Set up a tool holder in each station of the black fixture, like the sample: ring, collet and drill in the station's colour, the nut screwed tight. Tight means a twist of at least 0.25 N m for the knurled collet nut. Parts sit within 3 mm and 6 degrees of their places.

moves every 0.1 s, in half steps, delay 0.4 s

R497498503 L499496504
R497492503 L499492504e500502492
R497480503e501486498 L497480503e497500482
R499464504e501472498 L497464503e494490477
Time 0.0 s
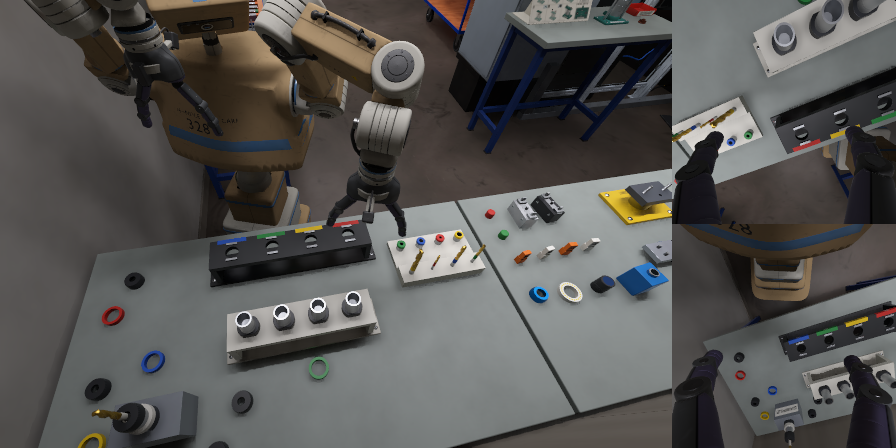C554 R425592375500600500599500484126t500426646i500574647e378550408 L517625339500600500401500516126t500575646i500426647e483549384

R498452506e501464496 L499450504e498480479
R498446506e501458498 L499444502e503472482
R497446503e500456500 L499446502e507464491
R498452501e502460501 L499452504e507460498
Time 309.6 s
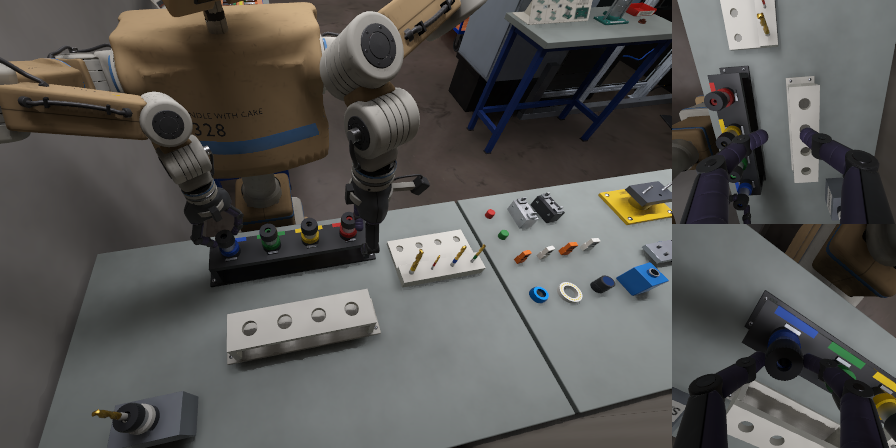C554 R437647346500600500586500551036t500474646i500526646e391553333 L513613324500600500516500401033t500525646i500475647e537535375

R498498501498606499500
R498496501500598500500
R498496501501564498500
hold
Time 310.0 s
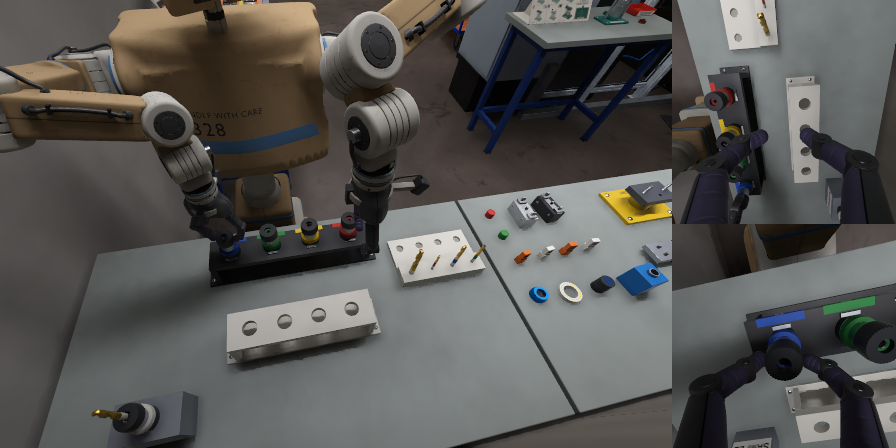C554 R437647346500600500597500476036t500474646i500526646e391556332 L513613324500600500516500401033t500525646i500475647e537535375

R497498503500504500500
hold
hold
hold
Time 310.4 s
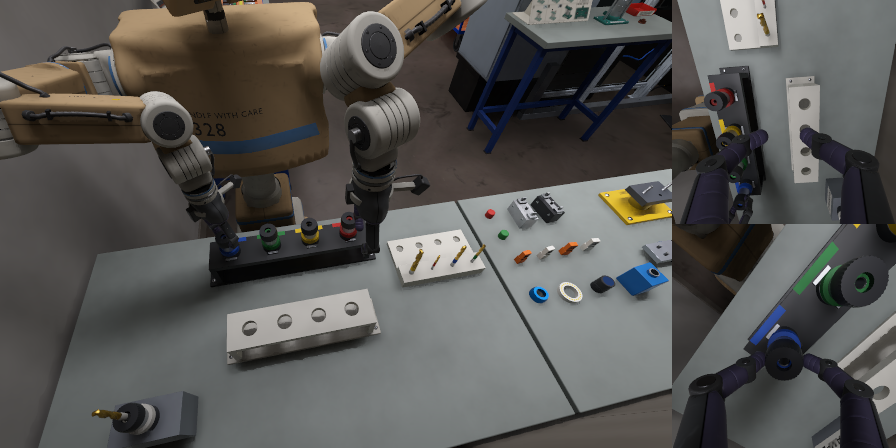C554 R437647346500600500576500435036t500474646i500526646e390557331 L514613324500600500516500401033t500525646i500475647e537535375

hold
R498498501
R496498499
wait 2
Rt500512496i500482495
Rt500506498i500492498
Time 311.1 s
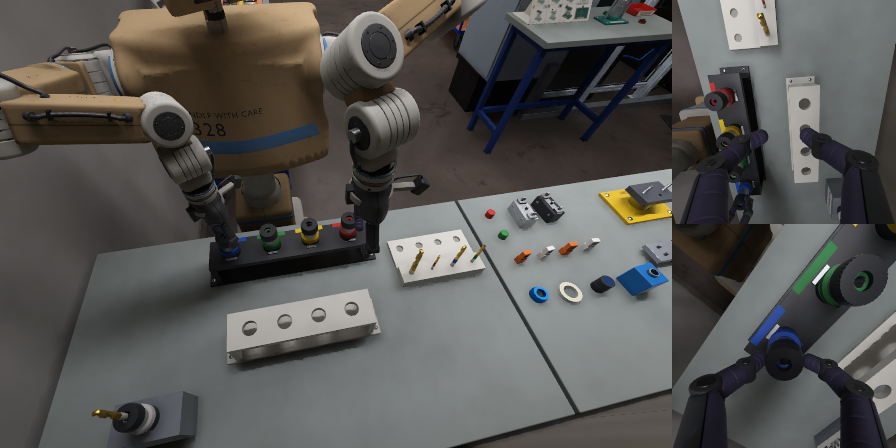C554 R437647346500600500576500434036t500474646i500526646e390557331 L514613324500600500516500401033t500525646i500475647e537535375

Rt500499500i500501500
Rt500497500i500503500
Rt500496500i500504500
Rt500495500i500505500
R498498501
Ri500502500
R499498504500498500500
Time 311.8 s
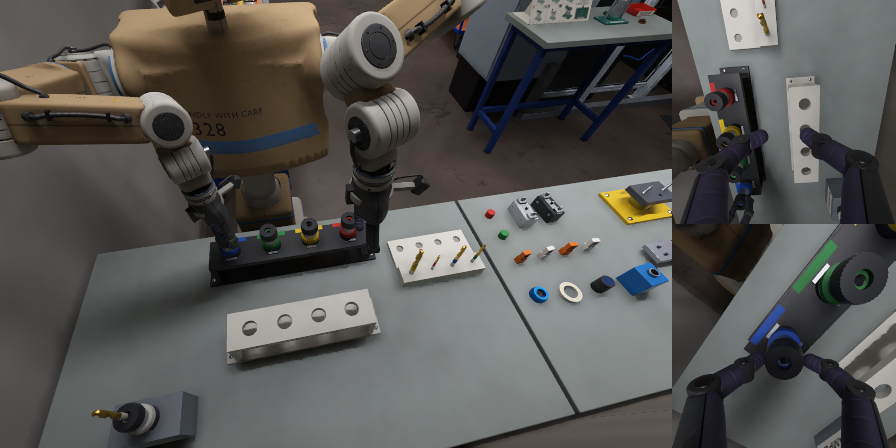C554 R437647345500600500575500434042t500471646i500529646e390557331 L514613324500600500516500401033t500525646i500475647e537535375

R499498504500468500500
R499498502500428500500e501488504
R498498501500402500500
R498496501500396500500
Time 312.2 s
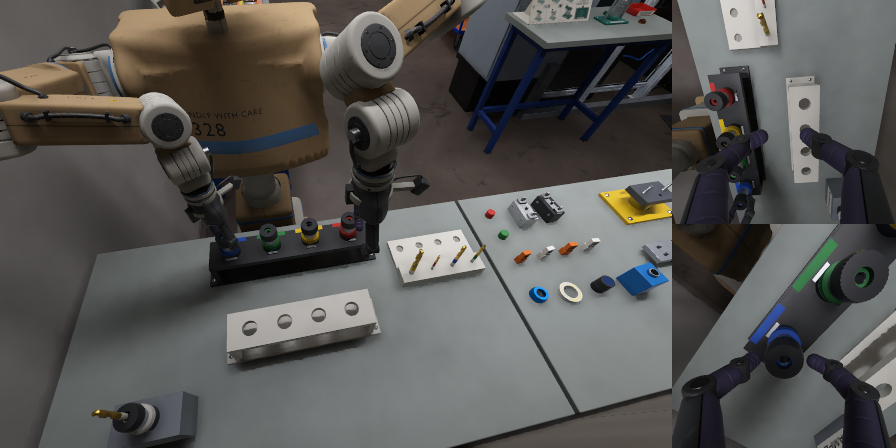C554 R437647345500600500576500435049t500467646i500532646e390557331 L513613324500600500516500401033t500525646i500475647e537535375

R498498501500392500500
R499498502500394500500
R499498502500394500500e502486507
R497498503500396500500
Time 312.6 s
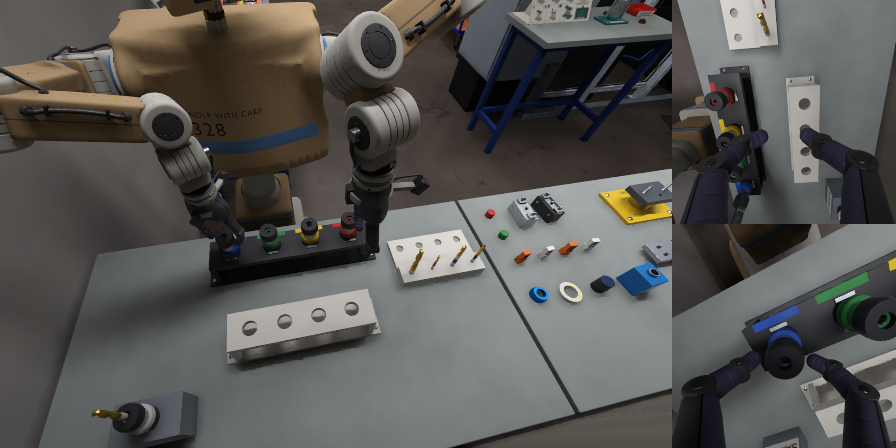C554 R437647345500600500599500483049t500467646i500532646e390556332 L513613324500600500516500401033t500525646i500475647e537535375

R497498503500394500500
R499496502500394500500
R498496501500396500500e502486507
R498498501500396500500
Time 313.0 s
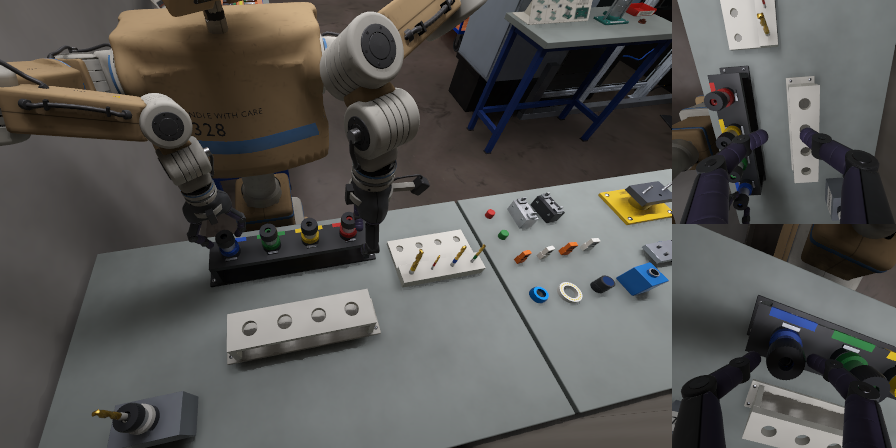C554 R437647345500600500576500565049t500467646i500532646e390553333 L514613324500600500516500401033t500525646i500475647e537535375

R499498502500394500500
R499498504500396500500
R497498503500396500500e502486509
R498498501500394500500
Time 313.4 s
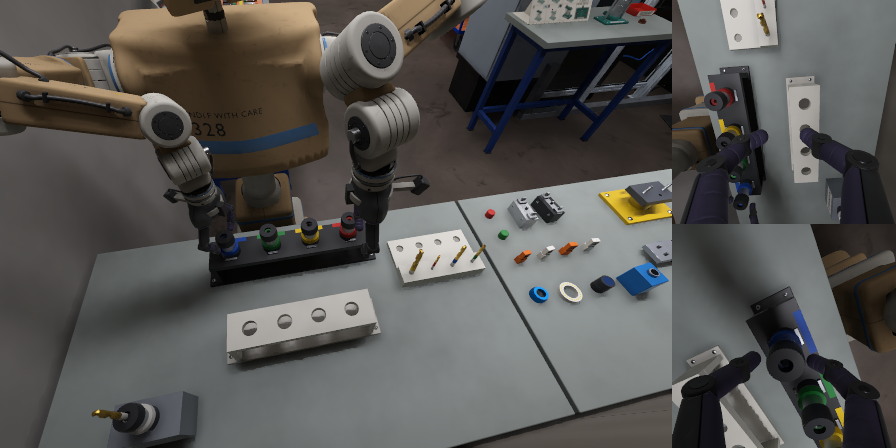C554 R437647345500600500518500598049t500467646i500532646e391551334 L513613324500600500516500401033t500525646i500475647e537535375

R499496502500394500500
R499496502500394500500
R498498501500394500500e502488507
R498498501501394498500
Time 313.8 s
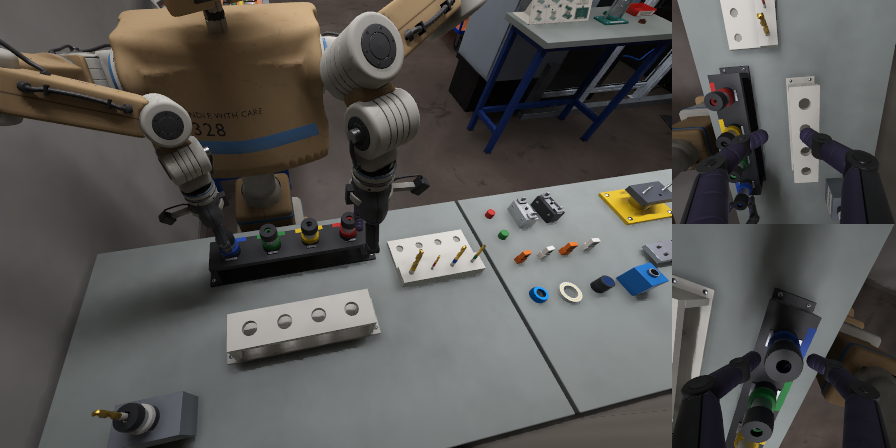C554 R436647345499600500443500582049t500467646i500532646e392548336 L513613324500600500516500401033t500525646i500475647e537535375

R498498501500394500500
R497498503500394500500
R499498504500396500500e505486512
R498498501500396500500
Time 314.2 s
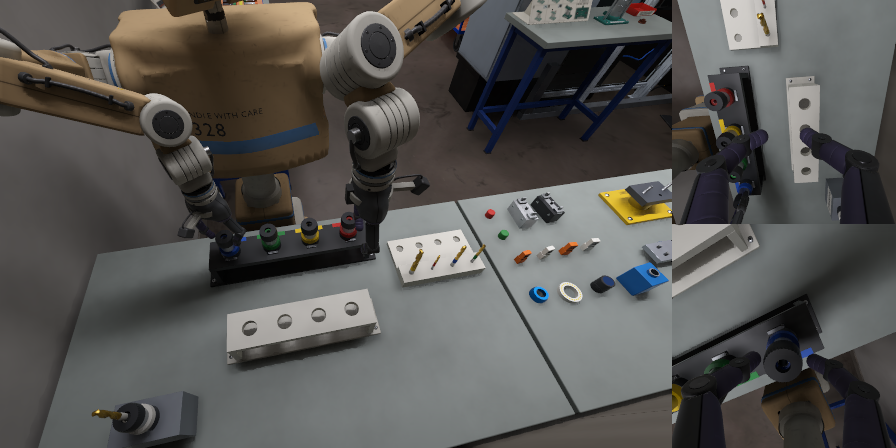C554 R437647345500600500400500509049t500467646i500532646e392545338 L514613324500600500516500401033t500525646i500475647e537535375

R499496502500394500500
R499496502500394500500
R498498501500396500500
R498498501500392500500e506488510
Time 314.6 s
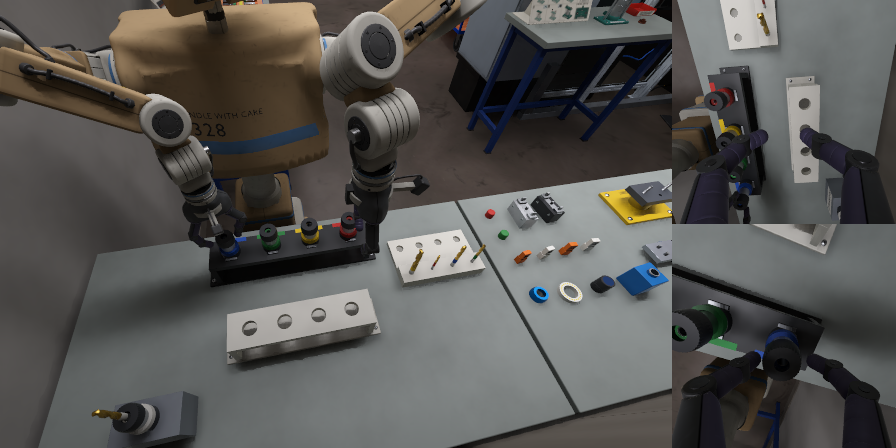C554 R437647345499600500422499437049t500467646i500532646e394542340 L514613324500600500516500401033t500525646i500475647e536535375

R498498501500394500500
R499498504500398500500
R498498501500428500500
R498498501500466500500
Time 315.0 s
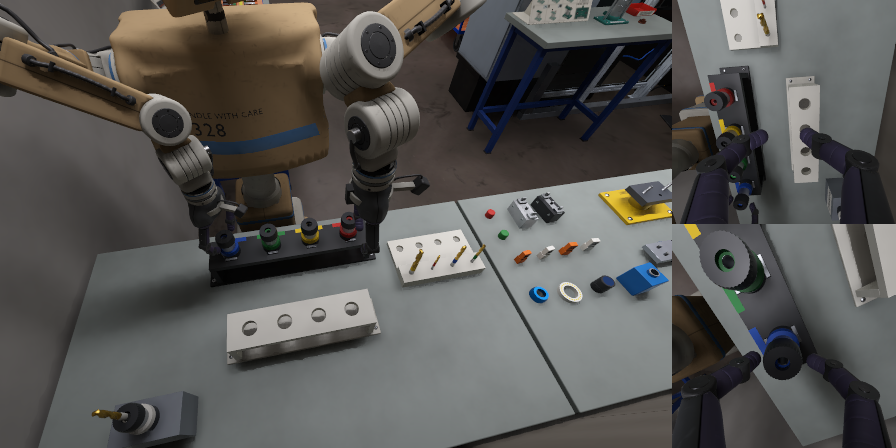C554 R437647345500600499490499400049t500467646i500532646e395540342 L513613324500600500516500401033t500525646i500475647e536535375

hold
Rt500502500i500498500
Rt500505500i500495500
hold
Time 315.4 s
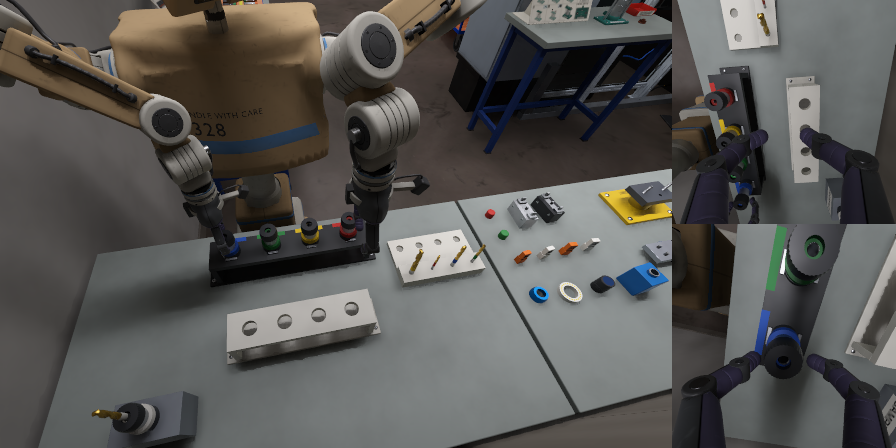C554 R437647345500600499542499409049t500467646i500532646e396539343 L514613324500600500516500401033t500525646i500475647e537535375

Rt500505500i500495500
Rt500505500i500495500
Rt500499500i500495500
Rt500503499i500495499
Rt500508498i500489497
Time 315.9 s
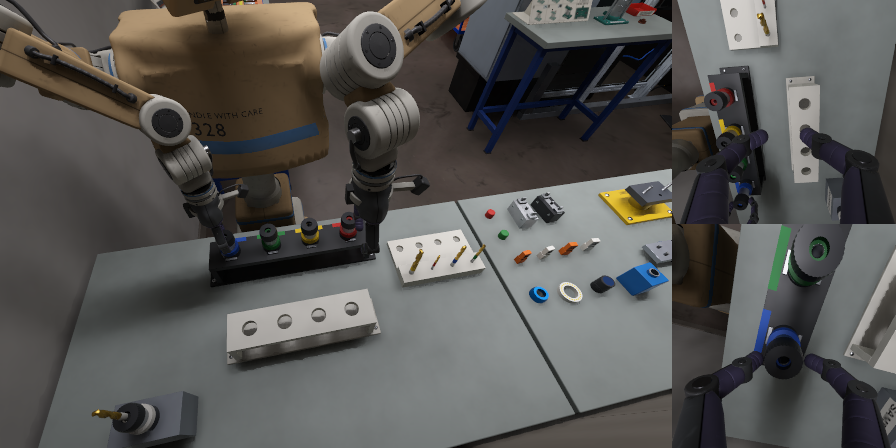C554 R437647345500600499542499409041t500471646i500528646e396539343 L514613324500600500516500401033t500525646i500475647e537535375

Rt500513496i500484495
R499498504500530500500t500513496i500483494
R499496502500574500500t500514496i500482494e498506493
R499496502501600498500i500481494
R499496502501604498500t500514496i500481494
R500498500500606500500
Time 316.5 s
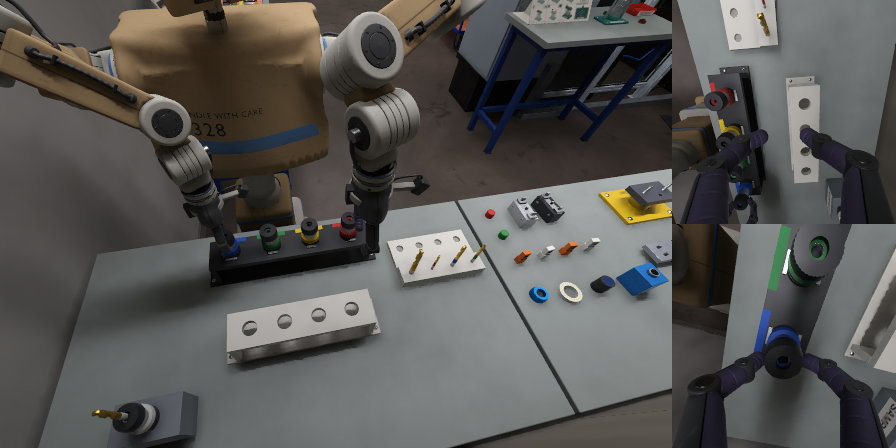C554 R437647345500600499542499409037t500473646i500526646e396539343 L513613324500600500516500401033t500525646i500475647e537535375

R500498500498604499500e498508493
R500496500498604499500
R500498500500604500500
R498498499500606500500
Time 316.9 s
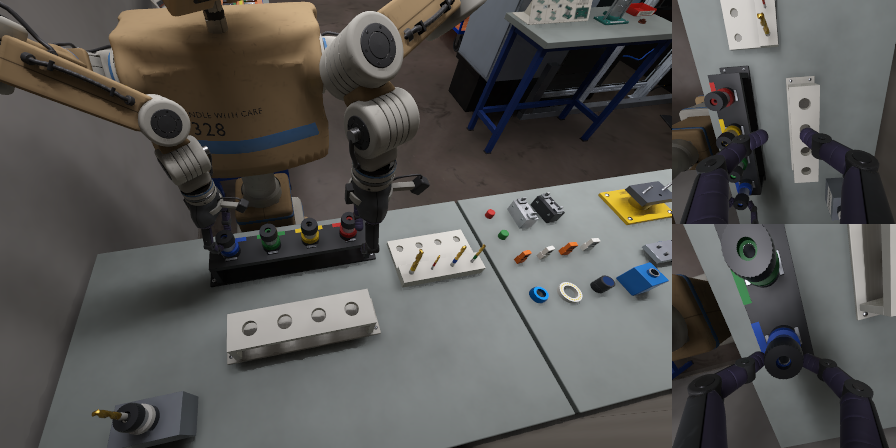C554 R436647345500600500469500405036t500473646i500525646e394542340 L513613324500600500516500401033t500525646i500475647e537535375

R498498499498608499500
R498498501498608499500e498510493
R498498501500608500500
R496498501500606500500
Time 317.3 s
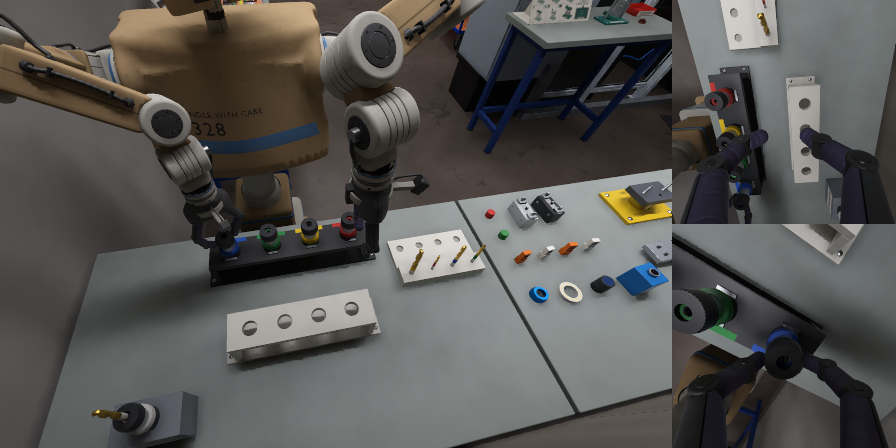C554 R437647346500600500417500445036t500473646i500525646e393543339 L513613324500600500516500401033t500525646i500475647e537535375

R496498501500604500500
R496498501500604500500e498510493
R498498501500606500500
R498498499500606500500
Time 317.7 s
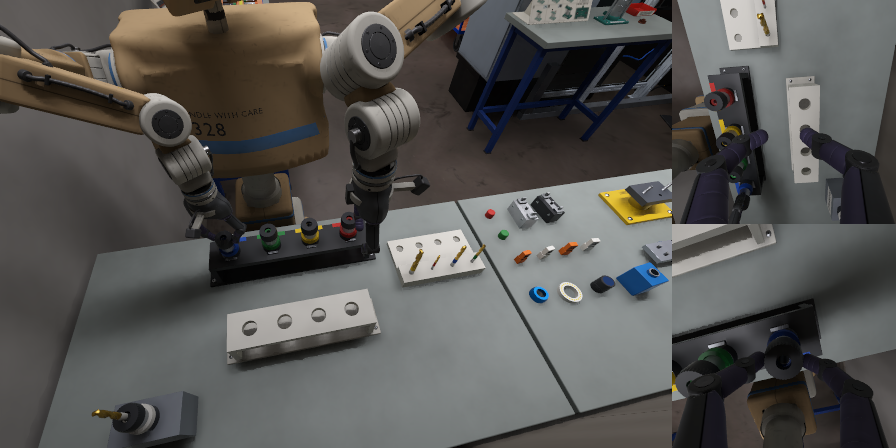C554 R437647345500600500402500521036t500473646i500525646e392545337 L514613324500600500516500401033t500525646i500475647e537535375

R496498501500608500500
R496498501498606499500
R496498501498606499500e499510496
R498498501500604500500
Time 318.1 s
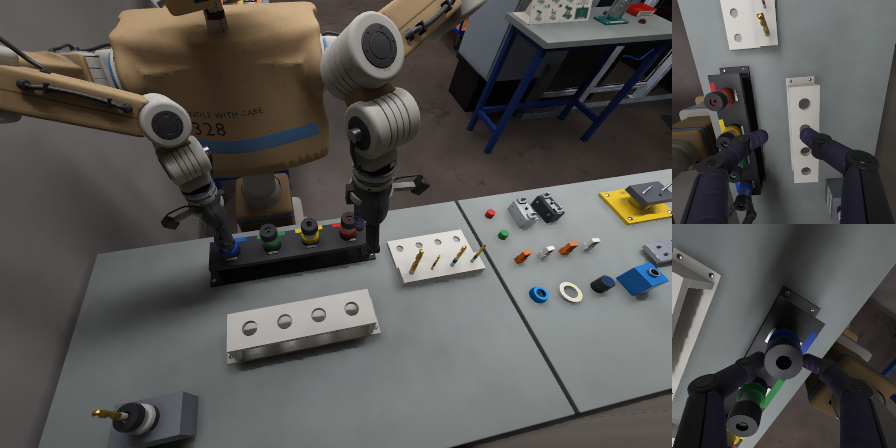C554 R437647345500600500444500583036t500473646i500525646e392548336 L514613324500600500516500401033t500525646i500475647e537535375

R496498501500608500500
R496498501500606500500
R495498503500604500500e499510496
R497498503500606500500
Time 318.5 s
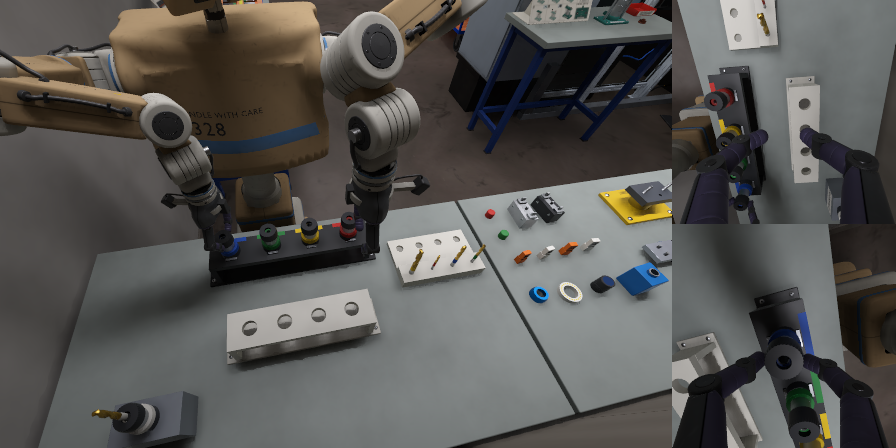C554 R437647345500600499529500596036t500474646i500526646e391551334 L514613324500600500516500401033t500525646i500475647e537535375

R497498503500606500500
R497498503500604500500
R497498503500604500500e499506498
R497498503500606500500
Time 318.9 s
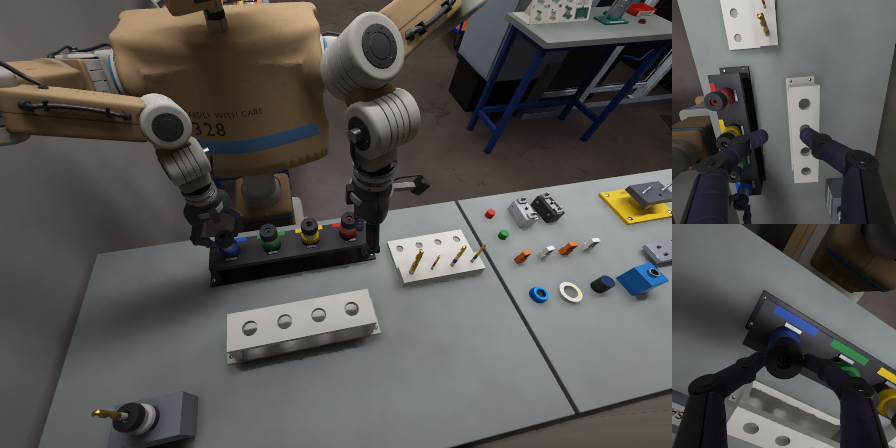C554 R437648345500600500583500556036t500474646i500526646e390553332 L514613324500600500516500401033t500525646i500475647e537535375

R497496503500604500500
R497496503500574500500
R499496504500534500500
R499496504500508500500
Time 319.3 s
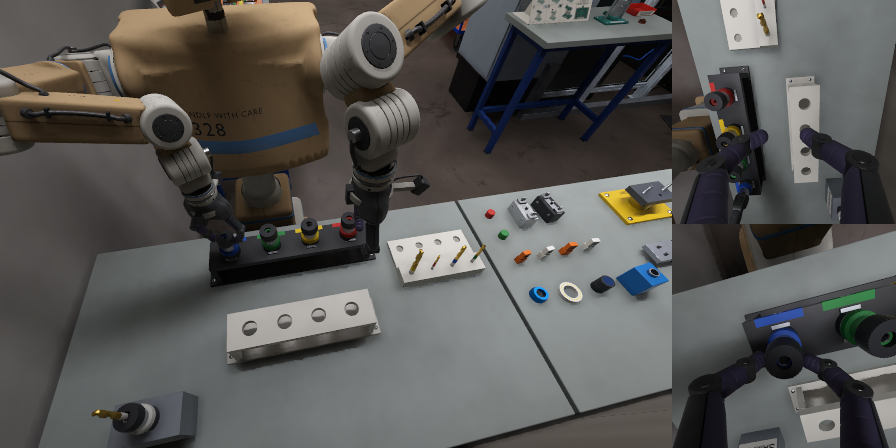C554 R437648345500600499596500471035t500474646i500526646e390556331 L513613324500600500516500401033t500525646i500475647e537535375

hold
Rt500512497i500482495
Rt500505499i500492498
Rt500499500i500501500
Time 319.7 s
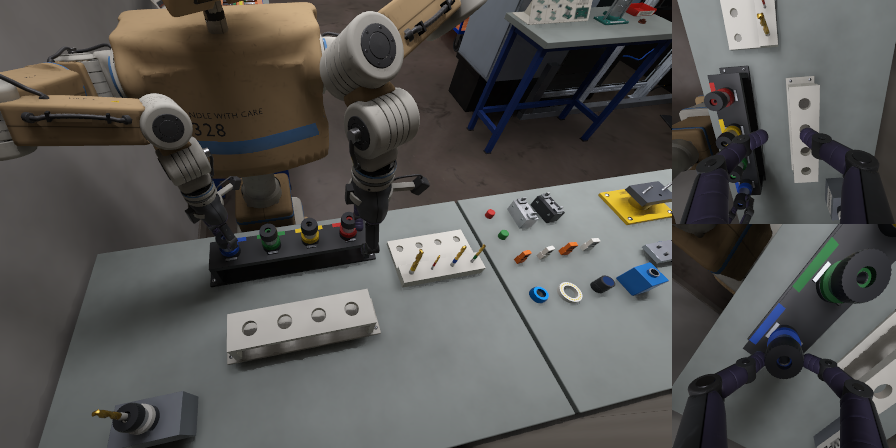C554 R437648345500600500575500434036t500474646i500526646e390558331 L513613324500600500516500401033t500525646i500475647e537535375

Rt500497500i500502500
Rt500496500i500504500
Rt500494500i500505500
Ri500505500
Rt500497500i500503500
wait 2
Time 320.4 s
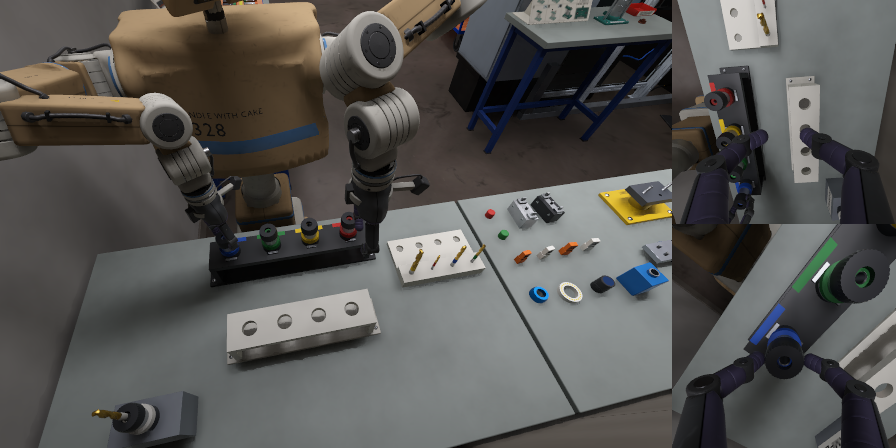C554 R437648345500600500575500434041t500471646i500529647e390557331 L513613324500600500516500401033t500525646i500475647e537535375

R498484501500488500500 L514506510
R498472501500476500500 L532514517i500501500
R499470502500468500500 L555526526t500496499i500507498
R498476499500466500500 L572534533t500501500i500501500
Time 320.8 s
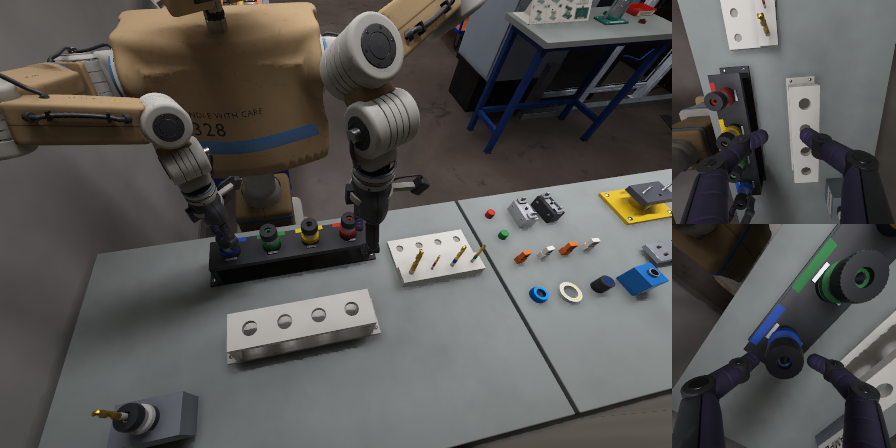C554 R437648345500600500575500434050t500466646i500533647e390557331 L513613324500600500516500401033t500525646i500475647e537535375

R495476495500462500500 L585540537t500495499i500509498
R492474492500464500500e486480506 L589544540t500501501i500498501
R486470484500484500500e480468513 L585548538
R478464473500504500500e470460517 L581554537i500495501
